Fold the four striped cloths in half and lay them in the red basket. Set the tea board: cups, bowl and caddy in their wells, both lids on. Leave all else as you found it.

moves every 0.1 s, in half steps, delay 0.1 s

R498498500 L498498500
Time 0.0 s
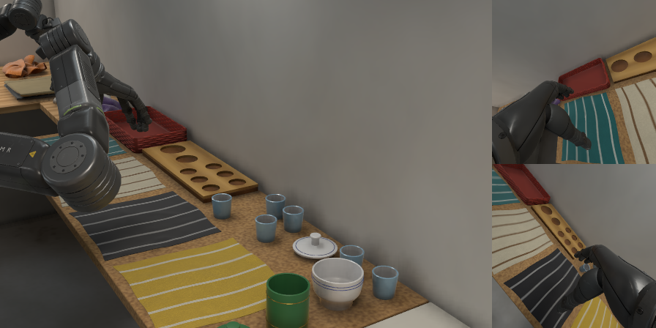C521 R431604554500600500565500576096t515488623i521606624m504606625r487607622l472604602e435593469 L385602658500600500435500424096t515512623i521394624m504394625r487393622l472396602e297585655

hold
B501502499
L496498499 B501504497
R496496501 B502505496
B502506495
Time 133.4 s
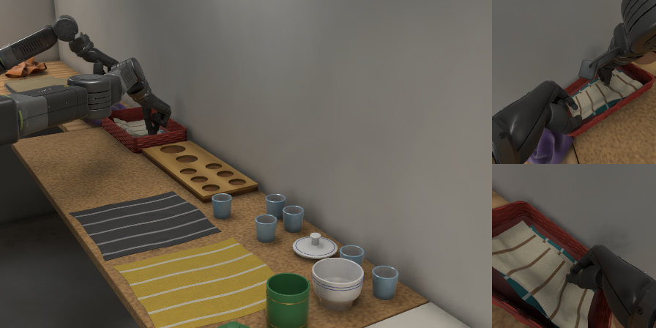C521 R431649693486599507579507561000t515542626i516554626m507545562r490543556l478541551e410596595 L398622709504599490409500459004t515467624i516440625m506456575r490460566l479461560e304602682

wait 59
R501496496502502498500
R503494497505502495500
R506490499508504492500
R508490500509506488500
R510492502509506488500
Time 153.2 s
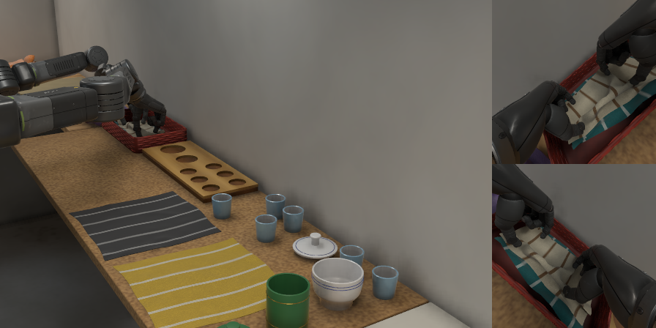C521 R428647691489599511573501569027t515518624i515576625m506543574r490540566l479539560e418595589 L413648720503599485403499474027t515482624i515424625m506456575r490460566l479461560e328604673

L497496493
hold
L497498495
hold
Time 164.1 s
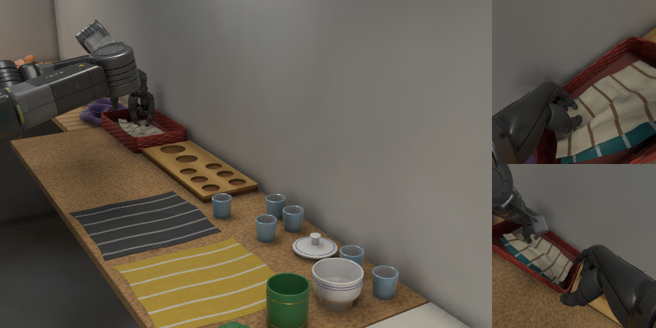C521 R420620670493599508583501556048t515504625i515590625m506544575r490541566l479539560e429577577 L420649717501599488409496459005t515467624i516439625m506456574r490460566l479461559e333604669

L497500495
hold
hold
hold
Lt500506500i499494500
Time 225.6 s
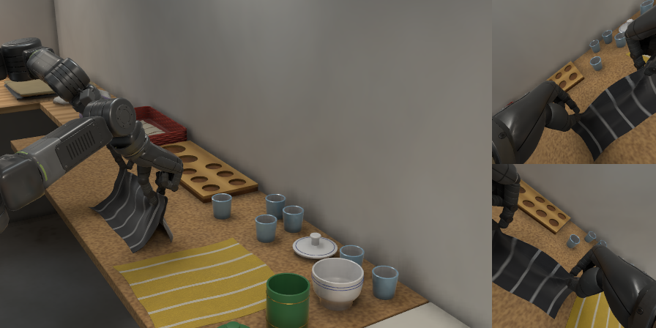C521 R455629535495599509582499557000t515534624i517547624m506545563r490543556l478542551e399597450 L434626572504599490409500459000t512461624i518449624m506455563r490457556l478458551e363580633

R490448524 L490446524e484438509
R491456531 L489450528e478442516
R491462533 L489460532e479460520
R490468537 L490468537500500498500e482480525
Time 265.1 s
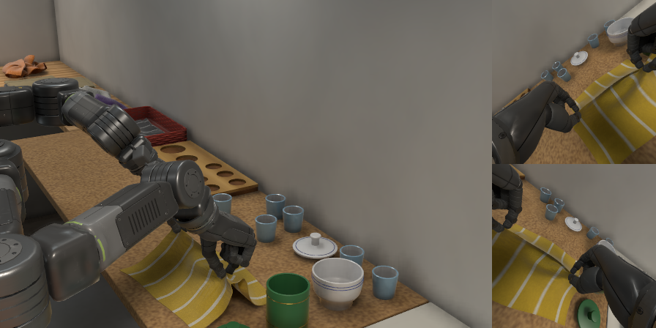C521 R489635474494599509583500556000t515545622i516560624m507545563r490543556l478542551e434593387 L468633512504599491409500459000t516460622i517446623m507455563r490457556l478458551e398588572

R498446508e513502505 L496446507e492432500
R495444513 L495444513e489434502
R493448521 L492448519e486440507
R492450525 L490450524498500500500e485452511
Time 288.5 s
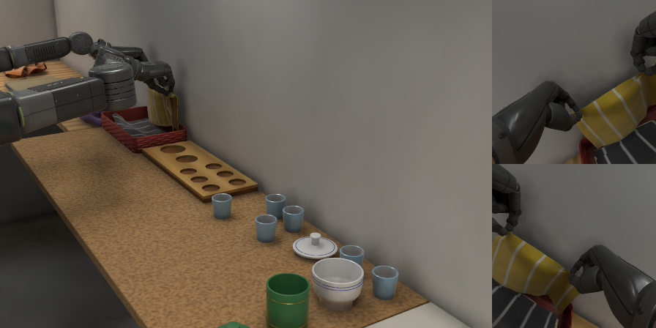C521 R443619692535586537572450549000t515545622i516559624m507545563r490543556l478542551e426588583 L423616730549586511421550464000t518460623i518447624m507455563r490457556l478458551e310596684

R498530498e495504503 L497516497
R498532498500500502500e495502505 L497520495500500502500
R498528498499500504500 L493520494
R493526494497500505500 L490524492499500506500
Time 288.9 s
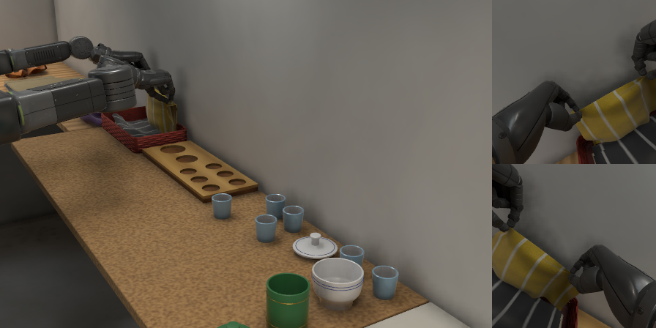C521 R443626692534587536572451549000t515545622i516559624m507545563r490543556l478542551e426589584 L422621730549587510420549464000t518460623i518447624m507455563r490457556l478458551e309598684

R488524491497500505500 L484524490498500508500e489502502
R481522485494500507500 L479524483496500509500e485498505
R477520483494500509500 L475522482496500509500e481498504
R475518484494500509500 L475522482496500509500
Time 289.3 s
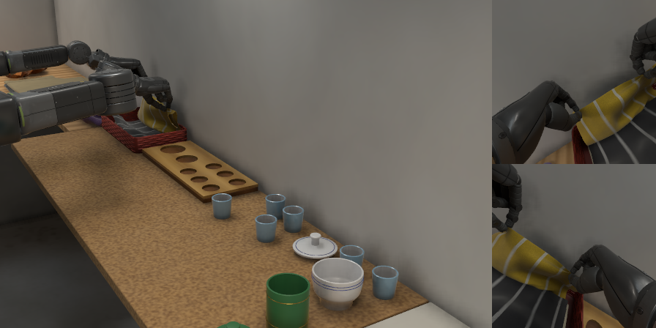C521 R439631689529590533575457551000t515545622i516559624m507545563r490543556l478542551e426590584 L418627728543590508418543463000t518460623i518447624m507455563r490457556l478458551e305598685

R477516485494500509500 L475520482495500511500
R475518484493500511500 L473520482495500513500
R477514485491500512500 L475516482493500513500
R477512485491500512500 L475514482493500513500
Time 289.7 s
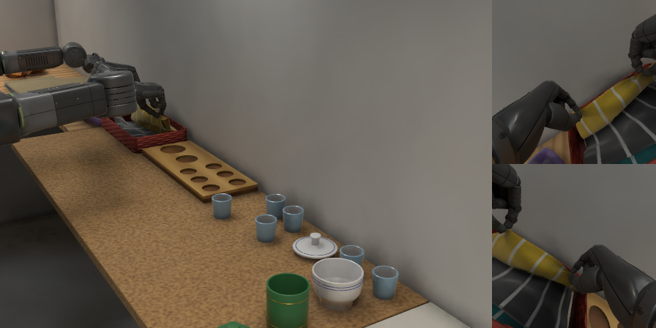C521 R435634687524593529577464552000t515545622i516559624m507545563r490543556l478542551e426591583 L413630725537593505415536461000t518460623i518447624m507455563r490457556l478458551e302598685

R477512485491500512500 L473516482495502513500
R475512484493500513500 L471514481495502515500
R475510482491500512500 L473514482495500515500
R475510482491500514500 L473514482493500515500
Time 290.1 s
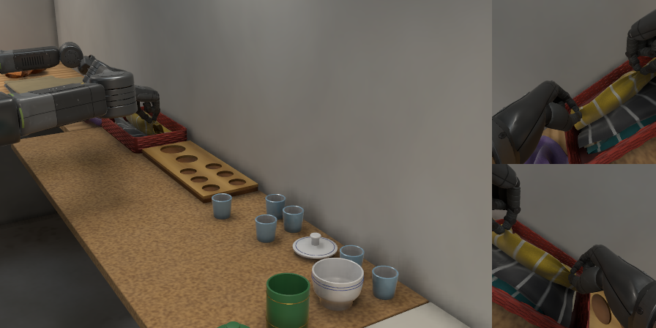C521 R430637684516596523580473554000t515545622i516559624m507545563r490543556l478542551e426591583 L408634722528596501412526461000t518461623i518447624m507455563r490457556l478458551e299597686

R475510484491500514500 L473514482493500515500
R475510484491500514500 L473514482493500515500
R475508484491500512500 L473512482495500515500
R479506485493500511500 L477510485495500513500
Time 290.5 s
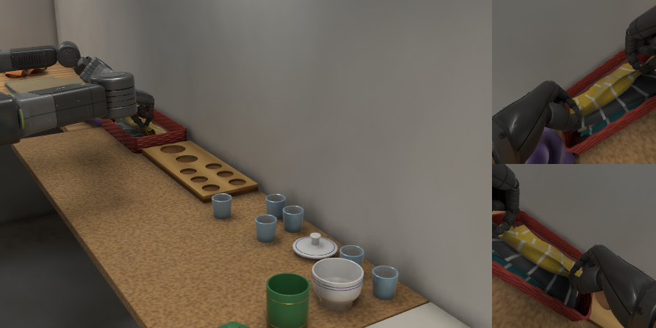C521 R424640681507598517582484556000t515545622i516559624m507545563r490543556l478542551e426592583 L402638719518598497410516460000t518461623i518448623m507455563r490457556l478458551e297596686

R484502488494500509500 L482504488496500509500
R492500492 L492500492
hold
hold
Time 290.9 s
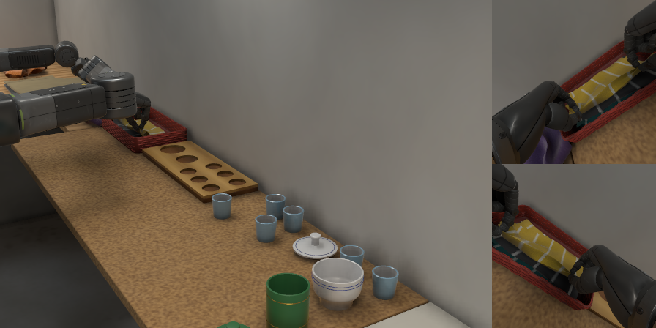C521 R422640680503599514582489556000t515545622i516559624m507545563r490543556l478542551e426592583 L400639717514599495409511459000t518461623i518448623m507455563r490457556l478458551e296596686

hold
hold
hold
L501496496
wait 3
R504492501502500498500 L504492499502500498500
R508486502505500495500 L512484503503500495500e508492500
R515478505508500492500 L521474509505500489500
R519474506508500490500 L526470512507500487500
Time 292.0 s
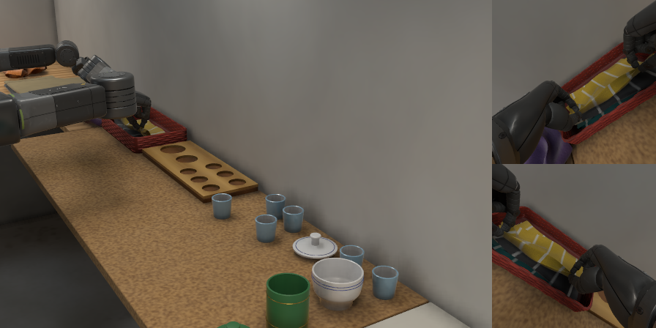C521 R424639681506598517582485556000t515545622i516559624m507545563r490543556l478542551e427591583 L402636718518598497410515460000t518461623i518448623m507455563r490457556l478458551e297595686

R521470509509500488500 L528468511507500485500
R521470509509500486500 L530468511508500483500
R523472509509500486500 L530466513508500483500
R523476509509500486500 L530468513508500483500
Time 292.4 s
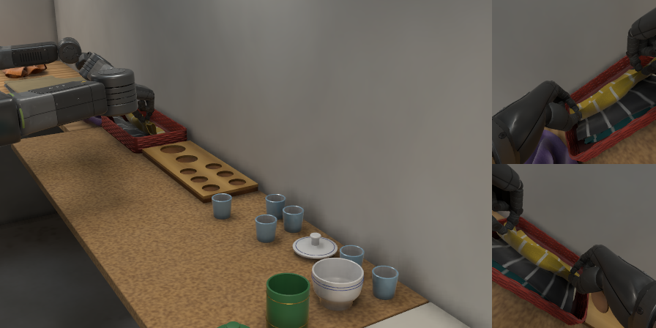C521 R428633684515596523580475555000t515545622i516559624m507545563r490543556l478542551e427589583 L408630721528596501412526461000t518461623i518447623m507455563r490457556l478458551e300595686

R523476509511500486500 L530468513508498481500
R523476509511500486500 L530468511508500481500
R524476510509500486500 L530468513508500483500
R524480510509500486500 L532470513508500483500
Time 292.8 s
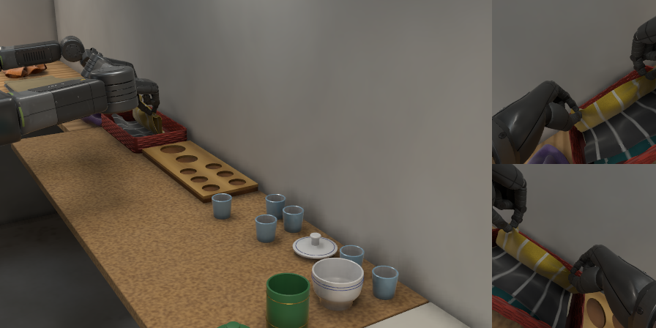C521 R433629686524593529577464553000t515545622i516559624m507545563r490543556l478542551e427588583 L415624725539592506416538462000t518460623i518447623m507455563r490457556l478458551e302596685

R524482510509500488500 L534474514508498483500
R524484510508500490500 L534478512507500485500
R523486507506500491500 L528482511507500489500
R517492506 L521488509504500493500
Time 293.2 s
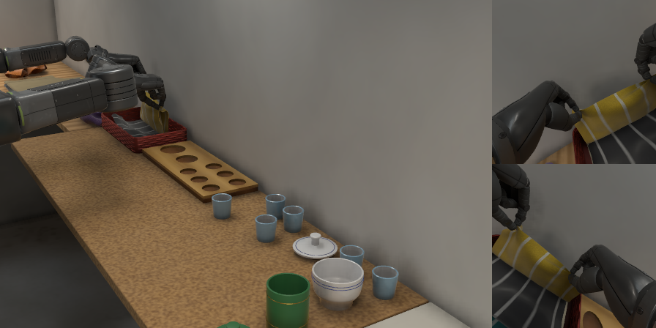C521 R438626689530589534574456550000t515545622i516559624m507545563r490543556l478542551e427588583 L422620728547588510420548464000t518460623i518447623m507455563r490457556l478458551e308597684

R510494502 L511492505
hold
L501496496502500498500
hold
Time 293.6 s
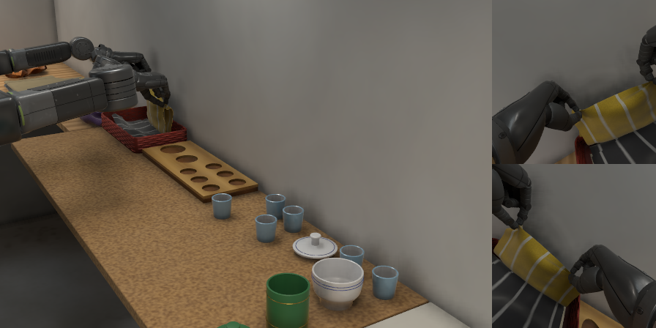C521 R439626690531589534574455550000t515545622i516559624m507545563r490543556l478542551e426587583 L423619729549586511421550464000t518460623i518447623m507455563r490457556l478458551e309598684

hold
hold
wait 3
R499502496 L497504495
R499506496 L497510495498500502500
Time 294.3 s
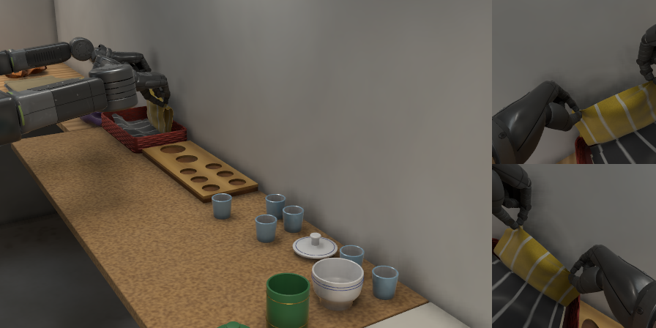C521 R439626690531589534574455550000t515545622i516559624m507545563r490543556l478542551e426588583 L423620729549586511421550465000t518460623i518447623m507455563r490457556l478458551e309598684

R499512496 L495520495497500503500
R497514495500500502500 L495522493497500503500
R494516492497500503500 L492526492497500505500e500502500
R492516492497500503500 L488524491496500507500
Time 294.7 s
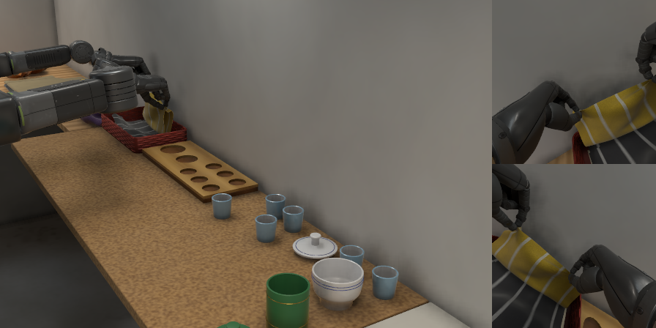C521 R439629689530589534574456551000t515545622i516559624m507545563r490543556l478542551e426589583 L422624728548587510420548464000t518460623i518447623m507455563r490457556l478458551e308599684

R488516489494500507500 L486522489496500509500
R485516486494500509500 L485522486496500509500
R481514485493500511500 L483522486495500511500
R481514485493500511500 L479520485495500513500
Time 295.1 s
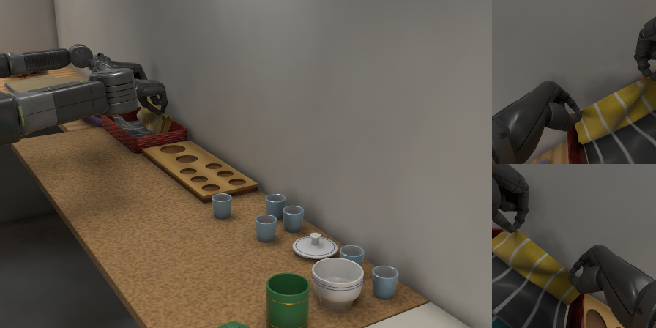C521 R436632687526592531576461552000t515545622i516559624m507545563r490543556l478542551e427590583 L420629727542590507417542462000t518460623i518448623m507455563r490457556l478458551e307599684

R483512486493500511500 L479516485495500513500
R483512486494500509500 L479514485495500511500
R480510487494500509500 L479516483495500511500
R480510487494500509500 L479516485495500511500
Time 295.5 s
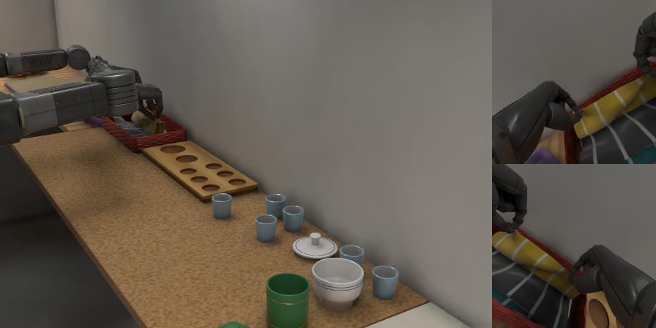C521 R432636685519595526579469554000t515545622i516559624m507545563r490543556l478542551e427591582 L415634724534594504414533461000t518460623i518448623m507455563r490457556l478458551e304599685

R482508488494500509500 L479514485495500511500
R483510486494500509500 L477512485495500511500
R481508485493500511500 L477512483495500513500
R481508485493500513500 L477512485495500513500
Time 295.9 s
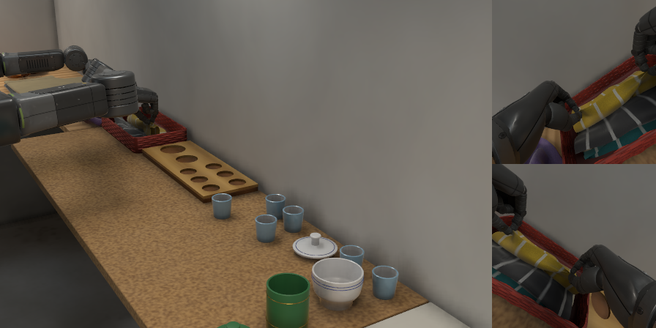C521 R429638683514596522580476555000t515545622i516559624m507545563r490543556l478542551e427591582 L411637722528596501412526460000t518460623i518448623m507455563r490457556l478458551e302598685

R478508487491500512500 L477510485493500513500
R478508487491500512500 L477510485493500513500
R480508487492500510500 L481508485495502511500
R486506489494500509500 L484506488498502508500
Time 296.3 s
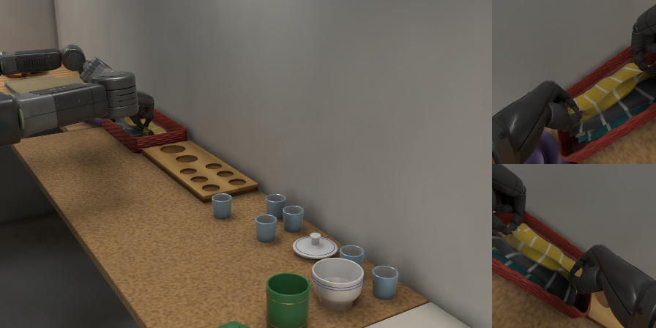C521 R424640680506598517582485556000t515545622i516559624m507545563r490543556l478542551e427591582 L406640719519598497410516459000t518460623i518448623m507455563r490457556l478458551e300597686

L492502492499500504500
hold
hold
hold
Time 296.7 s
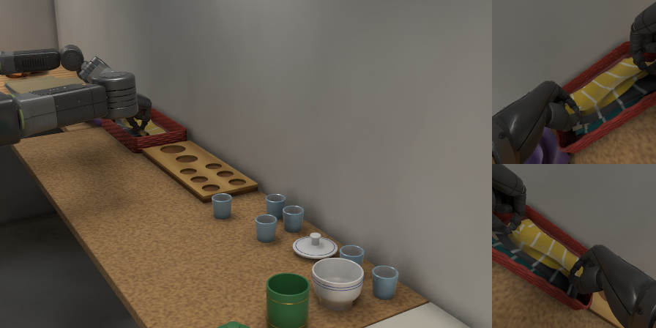C521 R423641679503599515582489556000t515545622i516559624m507545563r490543556l478542551e427592582 L404641718517598496410514459000t518460623i518448623m507455563r490457556l478458551e300597686

hold
R498494498499500504500t501509496 L500492498499500504500
R498490498496500507500t501503498i501493498m500500502r500499502l500499501 L500488498496500507500t498492497i500505498m500500502r500501502l500500501
R498486498494500509500t500492501i500500501m500498504r500498506l501499503 L502484498495502511500t498503500i499495501m500501504r500501504l500501503
R499484496494500509500t500485502i499505501m500499507r500497507l501498507 L501482496495502511500t497510501i498489502m500501509r500503507l501502507
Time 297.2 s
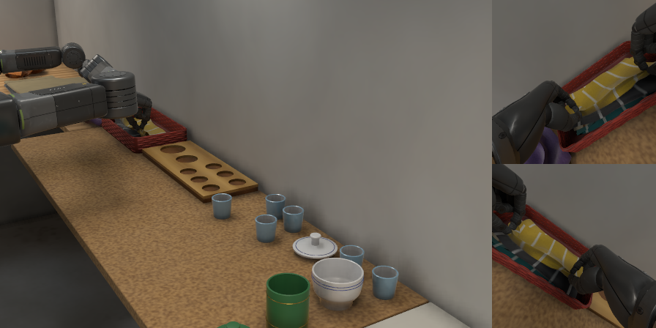C521 R423640679500599512582493556000t515543622i516558624m507544565r490541558l478541552e427591583 L404639718513599494409509459000t517461623i517446624m507455565r490458558l478459552e302596685

R495484495494500509500t500485503i499507502r500499507l500499504 L499478496495500511500t498511501i498488502m500501505r500502507
R494484492496500507500i499505501m500500503 L497478495496500509500r500501505
R492484492497500505500t500497500m500500502r500500502l500500502 L497480497i499497500m500500502l500500502
R494486490m500500502r500500502 L495480497499500504500r500500502
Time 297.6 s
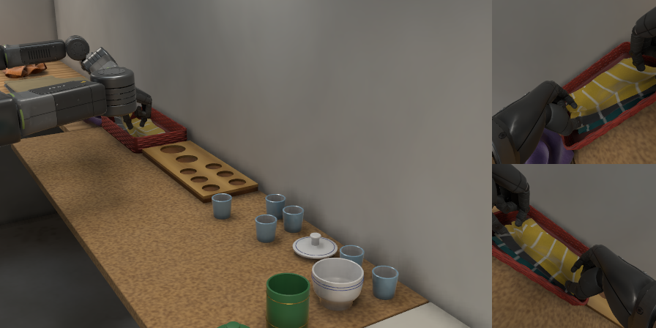C521 R421637678494599509583500556011t515529624i515565626m507543571r490540565l478540557e426590583 L404636718507599491409502459011t515471624i515435625m507456571r490460565l479461559e305593685

R492486490m500500502 L493482494499500504500e504484499
R490486490m500500502l500500501 L493482494m499500502
R488486489m499500502 L492484492500500502500
R488486491m499500502 L490486492m500500502
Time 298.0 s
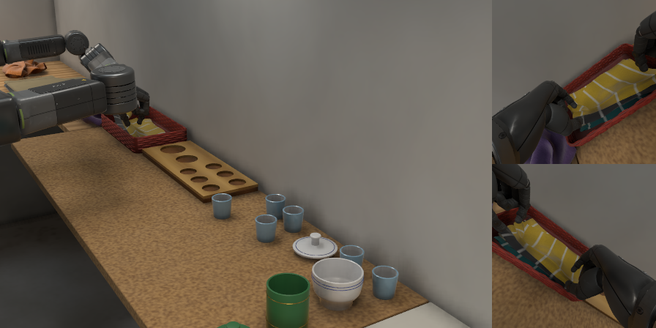C521 R419635677494599509583500556010t515529624i515565626m507543573r490540566l478540559e427588582 L402633718505599491409501459011t515472624i515435625m506457573r490460566l479461559e305591685

R492488492l501499501 L490486492
R493488494 L493488494m500500501
Rt500500501 L497492495
hold
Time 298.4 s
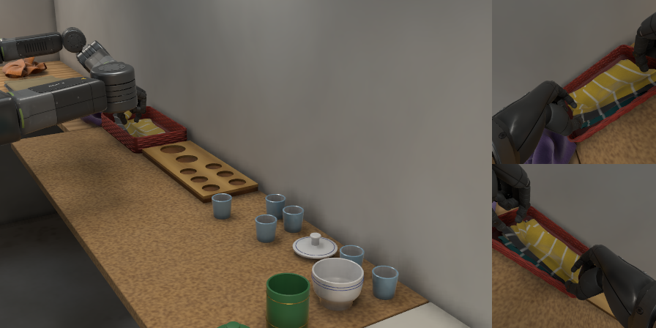C521 R418633676494599509583500556010t515529625i515565626m506543574r490540566l479539560e427587582 L401631717505599490409500459011t515472624i515435625m506457574r490460566l479461559e303590685

hold
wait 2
R497490493t500495500i500504500 L490492492t500506500i500494500
R494480490t500489500i500510500 L479484485t500512500i500488500
R489466485t500485500i500515500 L466474476t500516500i500484500
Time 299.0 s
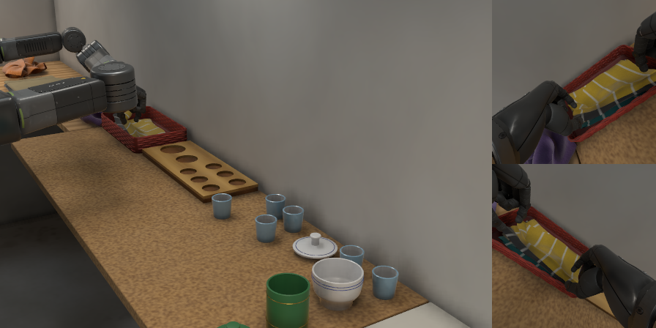C521 R418632676494599509583500556017t515524625i515569626m506543574r490540566l479539560e427586582 L399631716505599491409500459019t515477624i515429625m506457574r490460566l479461559e301590686

R484458480t500483500i500517500e503488497 L462468469500498502500t500517500i500483500
R479454473t500486500i500513500 L461462463t500512500
R479456467 L468460462
R480464469 L477464466
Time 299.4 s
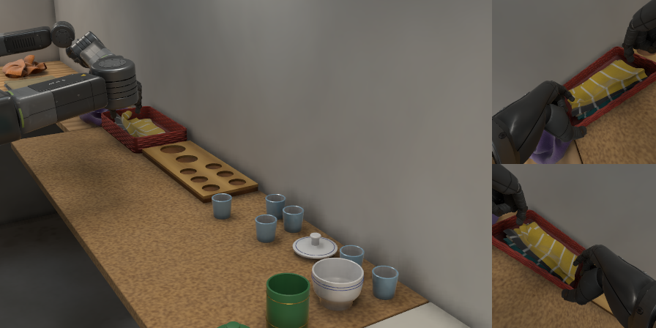C521 R414624671494599509583500556044t515507625i515587626m506543574r490540566l479539560e429583580 L392624710504599491409500458044t515494624i515412625m506457574r490460566l479461559e292587687

R485474474 L485474474
R491484484 L493484486
hold
L501496496
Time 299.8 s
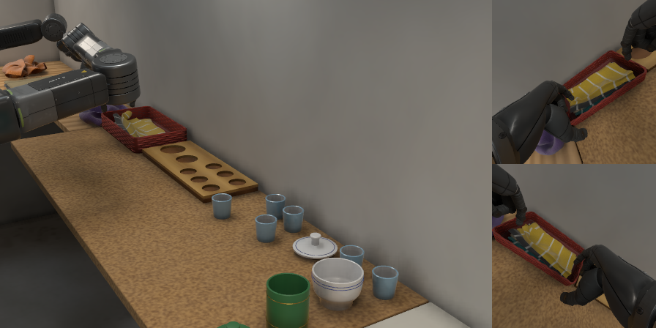C521 R412621668494599509583500556045t515505625i515588626m506543574r490540566l479539560e429581578 L390621707504599491409500458045t515494624i515412625m506457574r490460566l479461559e290586687

hold
R498498498
Lt505498501i500496500m500500501
Lt529482500i502485497m499501515r500501505l500500501
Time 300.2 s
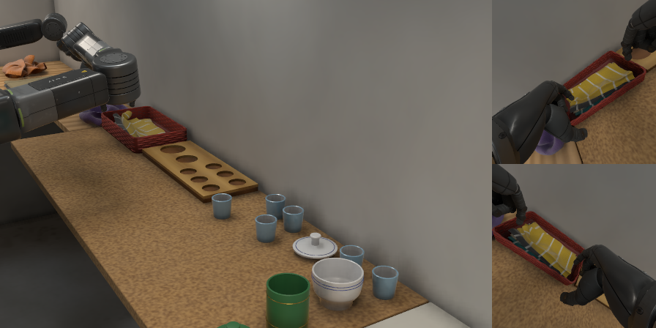C521 R412621668494599509583500556045t515505625i515588626m506543574r490540566l479539560e429581579 L390621707504599490409499458045t519493625i515409625m506457576r490460566l479461559e290586687

Lt551457487i506463487m498471545r499493532l499500517
Lt549435469i508457479m498418543r494453553l492479540
Lt519427455i509469481m499399512r494408532l483435536
Lt489443462i506485488m500427484r494410500l481421507
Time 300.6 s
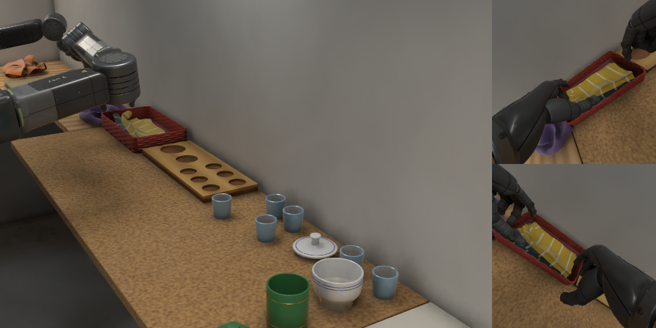C521 R412621668494599509583500556045t515505625i515588626m506543574r490540566l479539560e429581579 L390621707504599490409499458037t574418588i525364605m504367618r485391620l466418606e290586687

Lt483468477i503491492l487446488
Lt492490493i500498499m500494495r499486491l497484491
Lt498506505i494521517m500516510r500505503l499498499
Lt494521513i490555528m500570515r502544516l502517510
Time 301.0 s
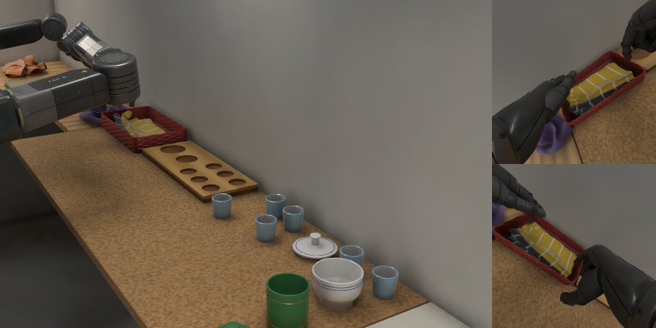C521 R412621668494599509583500556045t515505625i515588626m506543574r490540566l479539560e429581579 L390621707504599490409499458019t560402579i522372612m504365616r483368609l459384593e290586687

Lt482534513i493578521m501597481r505586496l512558507
Lt471542502i498567506m502576453r506583459l518574478
Lt472536494r505547447l513552458
Lt481524495l509517464
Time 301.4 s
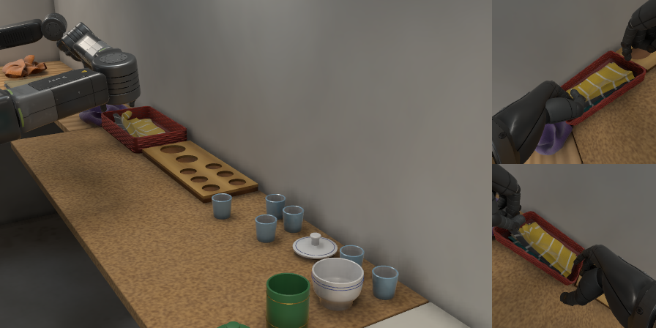C521 R412621668494599509583500556045t515505625i515588626m506543574r490540566l479539560e429581579 L390621707504599490409499458000t530449585i517448626m506456577r490460571l476461568e290586687

Lt490511498i500505498m501501495l503501485
Lt496502497i500503499l501500495
L504498501502500498500t497501497i500502499m500500499
L512502509503502497500i500501500
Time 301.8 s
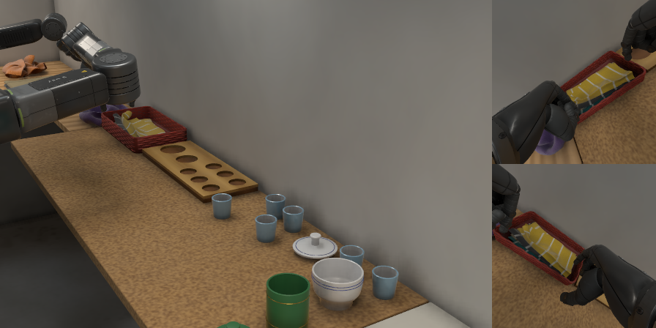C521 R412621668494599509583500556045t515505625i515588626m506543574r490540566l479539560e429581579 L391621707504599491409500458000t522455582i517452625m506457575r490460566l478461560e290586687

L522508519506502493500
L532512530508500490500e521508499
L535516537509500488500e525510499
L536520539509500488500
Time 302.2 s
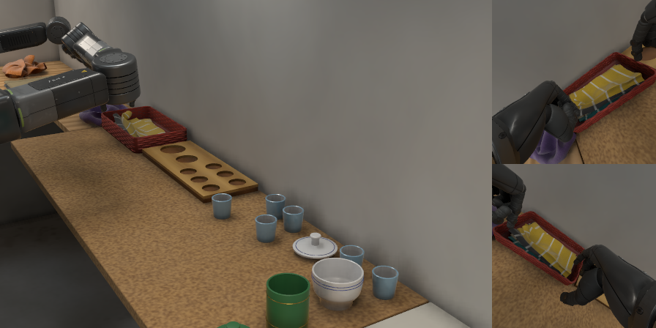C521 R412621668494599509583500556045t515505625i515588626m506543574r490540566l479539560e429581579 L396623713510599495409507459000t521455581i517452625m506457574r490460566l478461560e294587686

L537526537508500490500
L539524536508500490500
L540526534508500492500
L539530536508498492500
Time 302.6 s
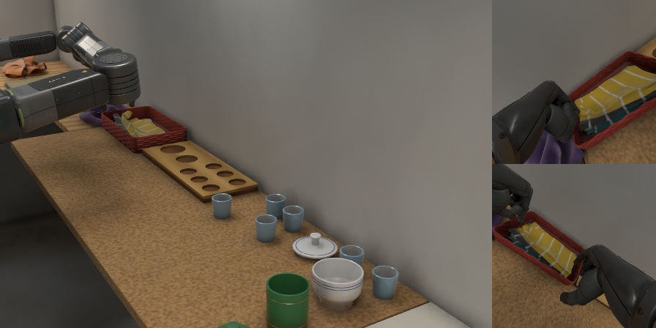C521 R412621668494599509583500556045t515505625i515588626m506543574r490540566l479539560e429581579 L405629722517599500410516460000t521456581i517452625m506457574r490460566l478461560e300591686

L538534533508498492500
L535538528506498493500
L528544521503500495500
L517548514503500497500
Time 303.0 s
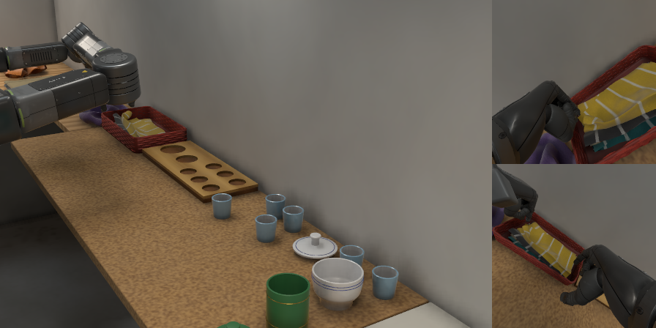C521 R412621668494599509583500556045t515505625i515588626m506543574r490540566l479539560e429581579 L411636727520598503410520460000t521456581i517452625m506457574r490460566l478461560e308597684

L509548506
L504540501
L500526498e509510496
L498512498
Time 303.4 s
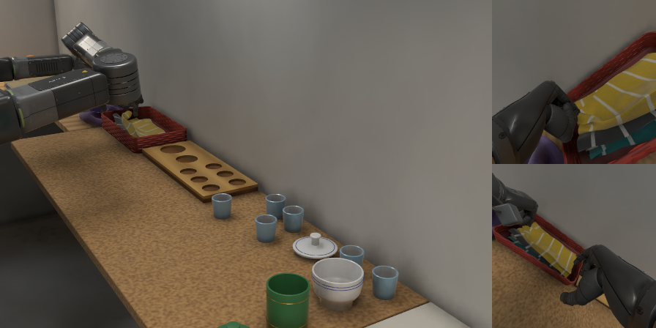C521 R412621668494599509583500556045t515505625i515588626m506543574r490540566l479539560e429581579 L412645728521598504411521460000t521456581i517452625m506457574r490460566l478461560e310601683

hold
hold
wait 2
L501500496
L501502496
